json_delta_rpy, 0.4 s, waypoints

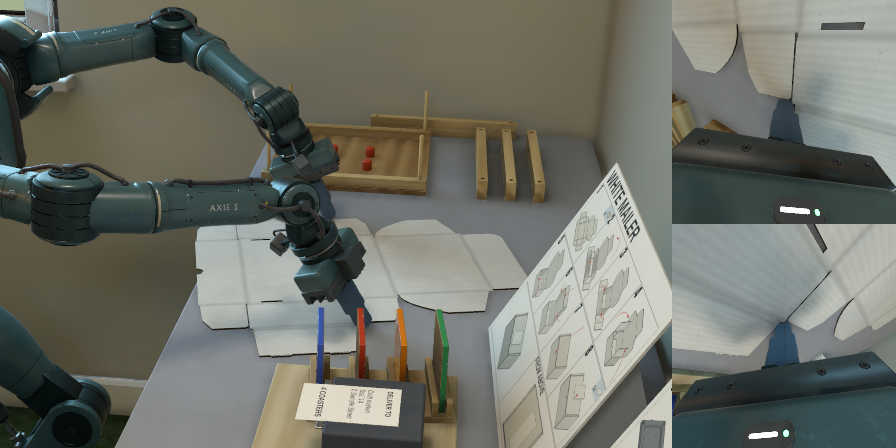R 703 -151 817, 47 11 -88, 32 90 28, 0. L 612 236 816, 42 12 -90, -91 -1 -43, 0. Base. Camera 800 -1562 1575, -9 91 -40, 99 11 2

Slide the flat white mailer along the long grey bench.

{"right": {"position": {"x": -55.3, "y": -23.2, "z": -5.6}, "rotation": {"roll": 0.0, "pitch": 1.4, "yaw": -7.3}}, "left": {"position": {"x": -6.4, "y": -21.2, "z": -4.0}, "rotation": {"roll": -0.8, "pitch": 1.1, "yaw": -7.5}}}
